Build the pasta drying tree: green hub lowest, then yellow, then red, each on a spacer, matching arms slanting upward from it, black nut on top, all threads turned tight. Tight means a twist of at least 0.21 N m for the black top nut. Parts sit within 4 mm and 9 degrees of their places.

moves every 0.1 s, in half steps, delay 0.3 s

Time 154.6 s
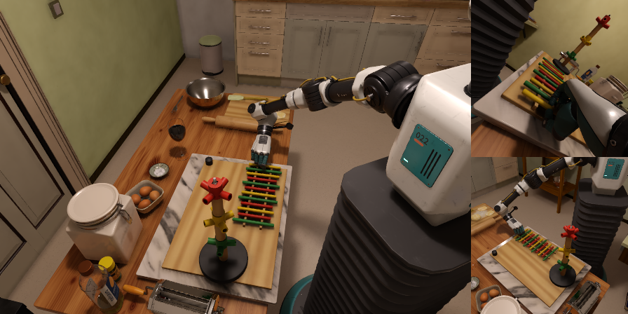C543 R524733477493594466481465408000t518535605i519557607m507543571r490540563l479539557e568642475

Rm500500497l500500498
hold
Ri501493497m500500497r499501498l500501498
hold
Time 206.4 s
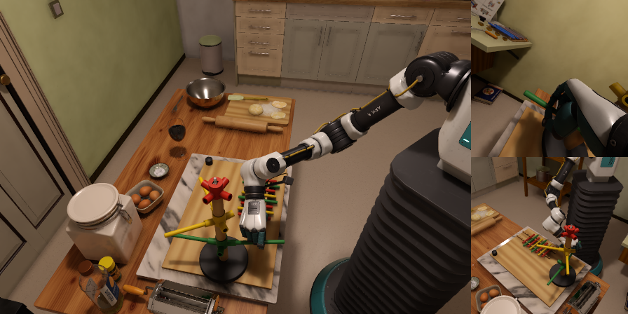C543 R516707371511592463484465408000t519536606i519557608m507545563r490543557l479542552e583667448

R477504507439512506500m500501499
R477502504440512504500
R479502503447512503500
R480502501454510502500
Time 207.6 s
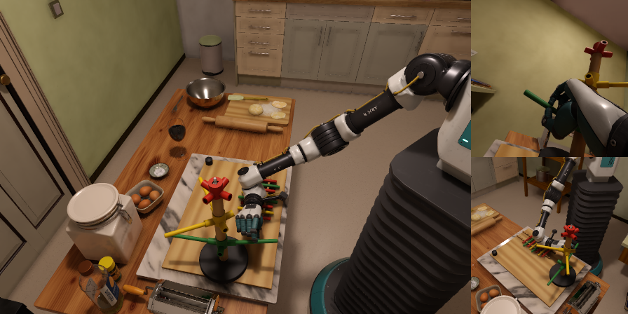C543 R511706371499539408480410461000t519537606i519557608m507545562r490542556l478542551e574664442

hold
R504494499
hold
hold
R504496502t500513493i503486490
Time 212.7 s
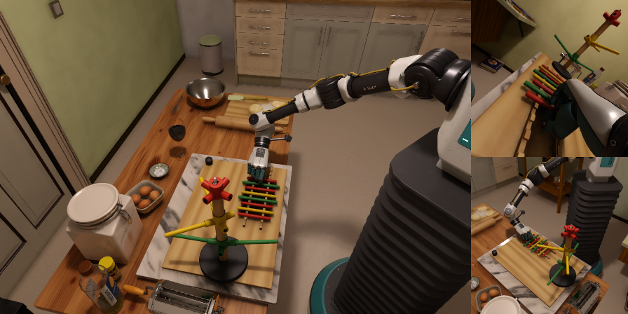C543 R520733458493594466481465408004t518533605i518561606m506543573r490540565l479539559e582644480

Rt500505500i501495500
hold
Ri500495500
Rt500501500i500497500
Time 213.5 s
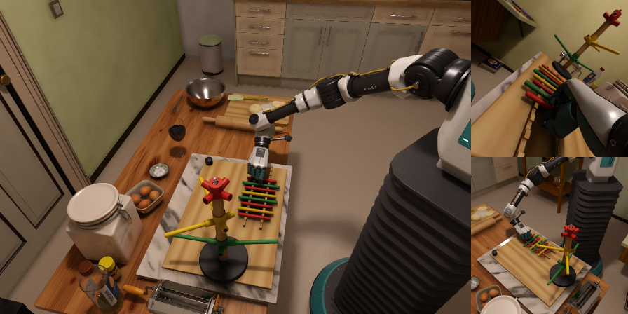C543 R520733458493594466481466408001t517535607i518558609m506543574r490540566l479539559e582644480

R502480499t500506498i501494497m500500497r500500497
R502476499m500500497l501501498
R503480497m500500497r500500497l500500498
R502484496t501506498i501493497m500500497r500500497l500500498
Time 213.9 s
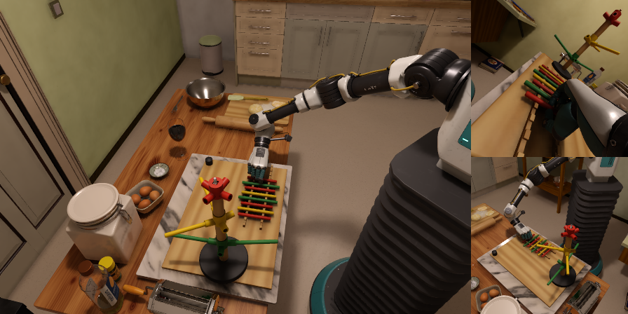C543 R520733458493594466481466408000t518535605i519557607m506543571r490540563l479539557e582643481

Rm500500497l500500498
Rm500500497r500501497l500501498
hold
Rm500501498l500501498
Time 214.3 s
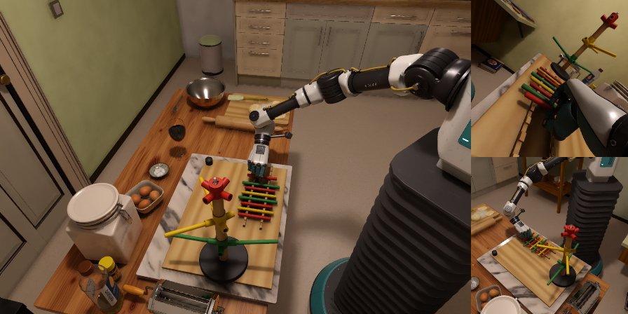C543 R520730458493594467481466408000t517535605i519556607m507543567r490540560l479540554e583640484

R500486497502498499500
R500468497t500505498i501494497r499501499l500501499
R491448489502496496500m500501499
R476434473502492490500i501495497r500502499
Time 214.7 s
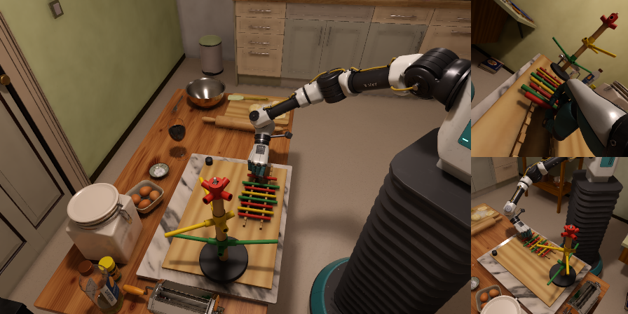C543 R520729458493594466481466408000t517535606i519556608m507544564r490541557l478541552e583640484

R459424456504492489500t501505498
R449416444505494490500
R445414437508498493500
R444416435507502496500
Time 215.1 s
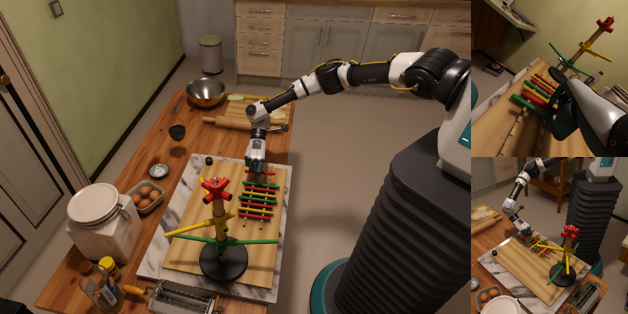C543 R517719455499595468483468407001t517535606i519556608m507545563r490542556l478542551e581633487

R444416432509504498500
R445418434510506499500
R447418432508508501500
R447418432510510502500
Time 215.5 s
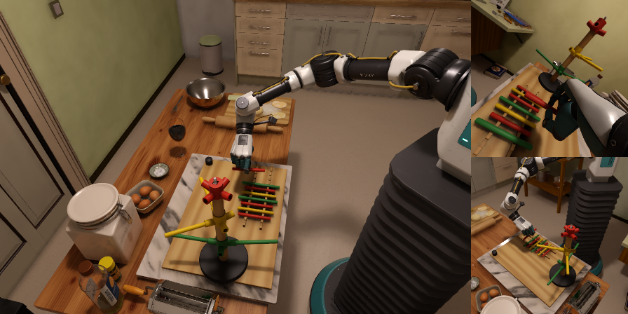C543 R505702443503596472483473405001t517535606i519556608m507545563r490543556l478542551e575626486

R445418431510512502500
R444420429511514504500
R444420429511516504500
R443420431512518505500
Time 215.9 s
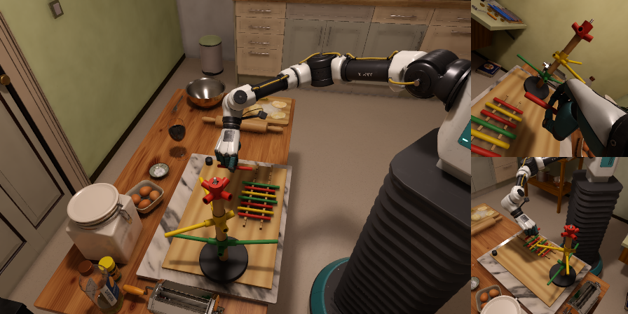C543 R493686430502598479478480405001t517535606i519556608m507545563r490543556l478542551e571624483

R444422432512518505500
R443424431514520507500
R440424431515522508500
R440426431515524508500
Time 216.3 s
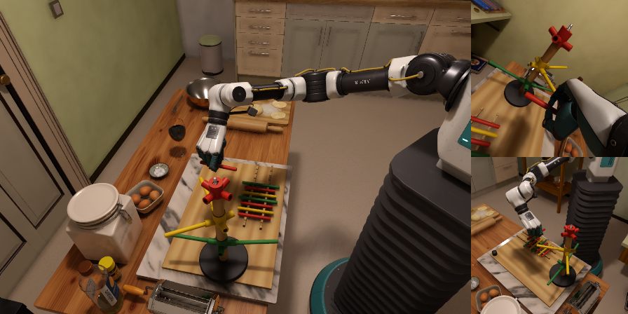C543 R481670416498599487467487406001t517535606i519556608m507545563r490543556l478542551e564634472

R447428430515524508500
R454438432516524510500
R470452441515522508500
R492470457512518508500
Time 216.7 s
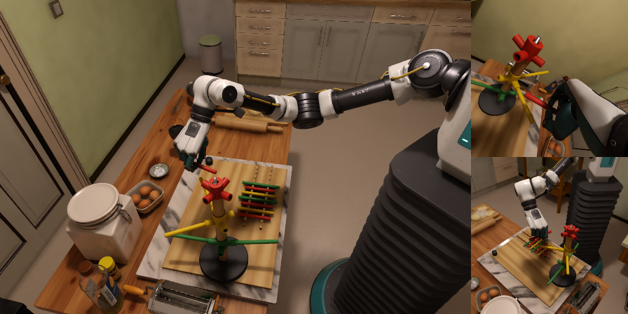C543 R468655402492600498453494412001t517535606i519556608m507545563r490543556l478542551e553639446

R505486475508512506500
R506496489
hold
hold
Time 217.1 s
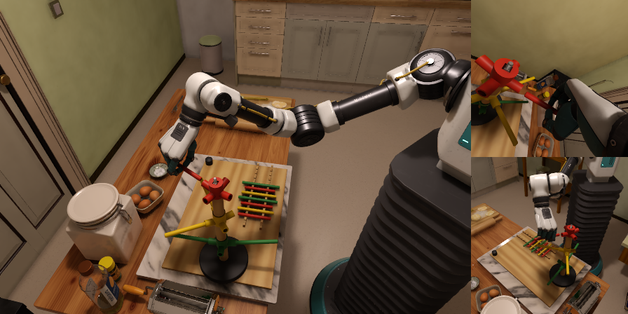C543 R462647391488599508441499419001t517535606i519556608m507545563r490543556l478542551e548637424

hold
hold
hold
hold
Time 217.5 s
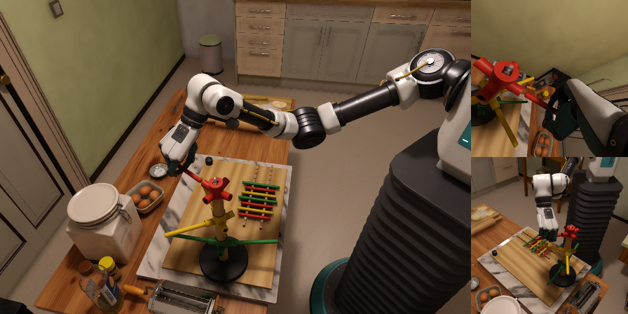C543 R462647391487599509440500420001t517535606i519556608m507545563r490543556l478542551e549637422

R504496499
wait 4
R506496500
R507496502
Rt500504499
hold
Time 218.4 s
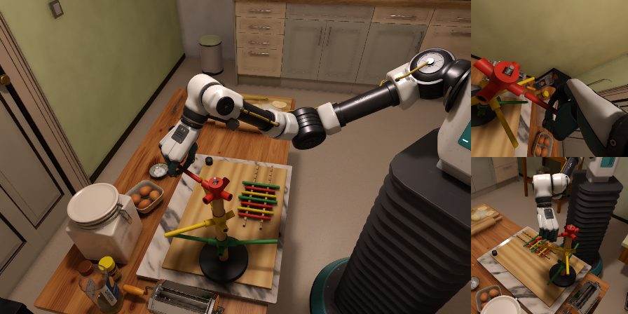C543 R463647390487599509440500420001t517535606i519556608m507545563r490543556l478542551e549638422

hold
R506498498501502502500
R510498494503502503500
R513498491503502503500
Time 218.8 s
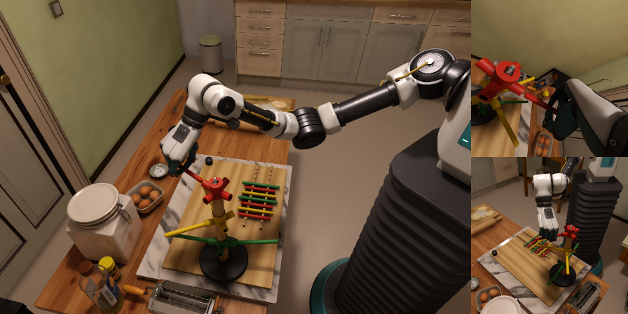C543 R463647391487599509440500420001t517534606i519556608m507545563r490543556l478542551e549638423

R512496492
R510498494
R510500494
R510500494
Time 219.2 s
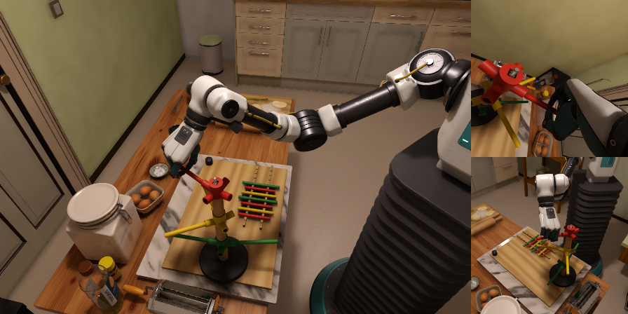C543 R464647390486598510439500421001t517534606i519556608m507545563r490543556l478542551e550639422

hold
hold
hold
hold
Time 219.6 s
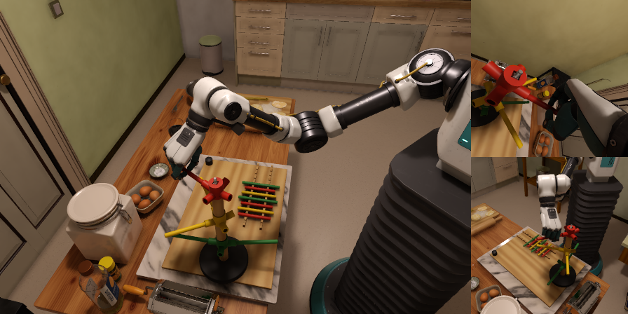C543 R465648389486598511439500421001t516535606i519556608m507545563r490543556l478542551e550641422

R500494503
R497492505
R495492507499502498500
R498494504497502497500
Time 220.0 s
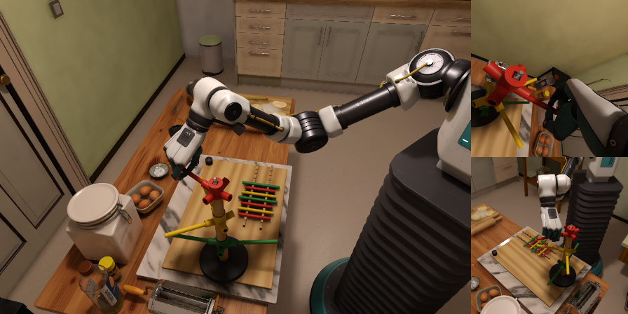C543 R465648389486598511439500420001t516535606i519556608m507545563r490543556l478542551e550641422

R500494503
hold
hold
hold
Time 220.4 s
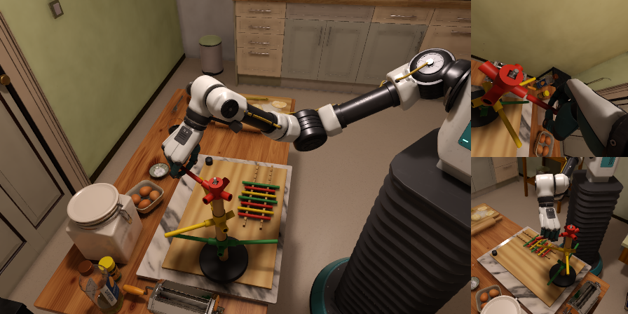C543 R464647390488599509439500421001t517535606i519556608m507545563r490543556l478542551e550639422

hold
Rt502505498
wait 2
R507496496499500496500
R510498494498500494500
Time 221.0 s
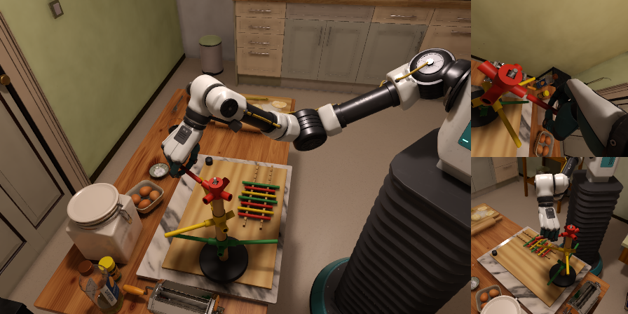C543 R464647390488599509439500421001t517535606i519556608m507545563r490543556l478542551e549639422

R512498492
R513498494499500498500
R513498494
R513498491
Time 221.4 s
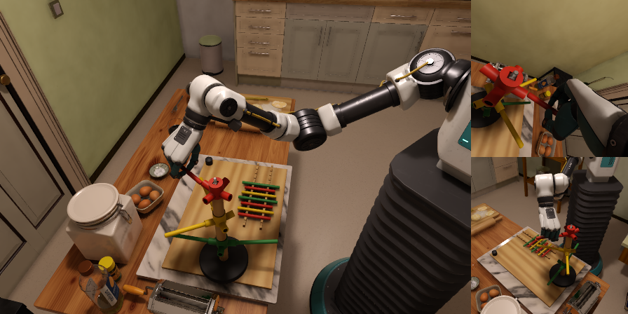C543 R465647389490599508439501421001t518535606i519556608m507545563r490543556l478542551e549639422

R512498492
hold
hold
hold
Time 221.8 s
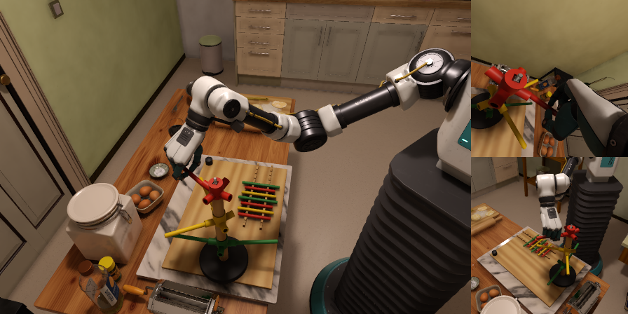C543 R467648388491599508439500421001t518534607i519556608m507545563r490543556l478542551e550640422

hold
R498496501500498500500
R495494504500494500500
R494492502502488499500
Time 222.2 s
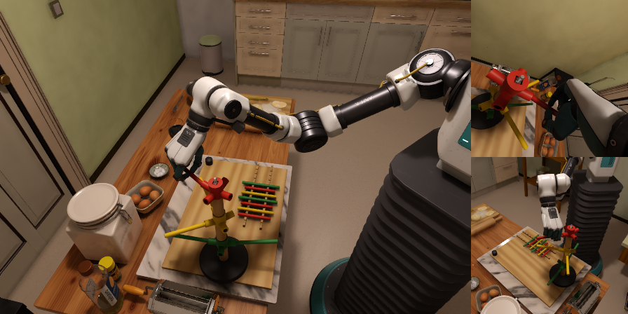C543 R467648388491599508439501421001t518534607i519556608m507545563r490543556l478542551e550640422

R496492498502484496500
R499494496502484496500
R500496497500488497500
R502496499500492500500
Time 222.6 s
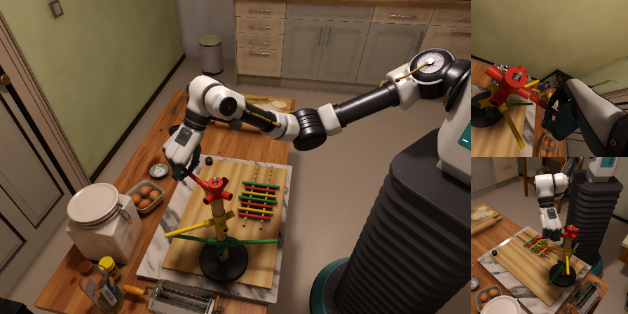C543 R466647388491599508443502418001t518534607i519556608m507545563r490543556l478542551e549638422

hold
R503494500500500500500
hold
R504496499
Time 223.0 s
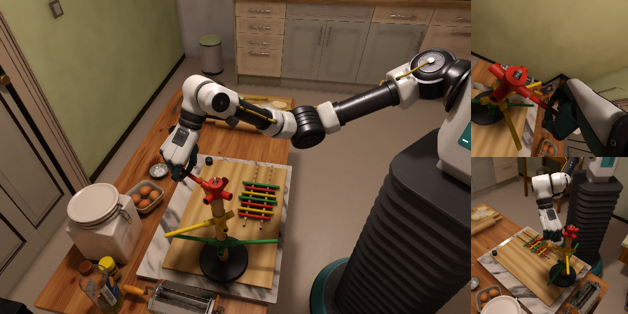C543 R465647388492599508450503413001t518534607i519556608m507545563r490543556l478542551e547635420

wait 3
R507496496500498497500
R509498492500496497500
R511498491499496498500
R512498492
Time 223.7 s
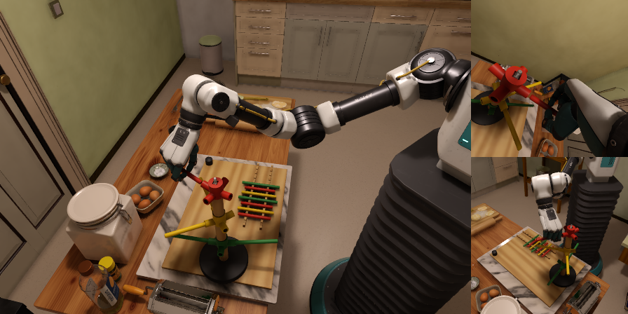C543 R465647388493599507450503414001t518534607i519556608m507545563r490543556l478542551e547635420

R513498494
R512498495
R510498494
hold
